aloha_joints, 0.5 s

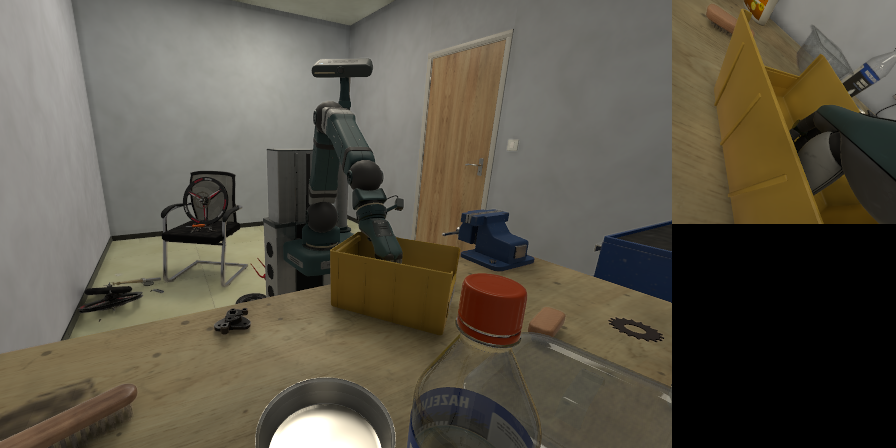R joints 20 8 111 26 1, 553 -158 30, -3 3 -100, 93 -35 -4, 33, tips 15 20 124, 21 71 125, 4 65 125. Torso joints 468. Camera 991 -598 326, -79 56 -26, 57 82 3
[0.341, 0.141, 1.936, 0.460, 0.025, 0.34, 0.015, 0.020, 0.124, 0.021, 0.071, 0.125, 0.004, 0.065, 0.125, 0.468]

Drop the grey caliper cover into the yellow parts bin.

[0.341, 0.147, 1.946, 0.444, 0.036, 0.58, 0.015, 0.011, 0.124, 0.021, 0.082, 0.125, 0.004, 0.081, 0.125, 0.468]
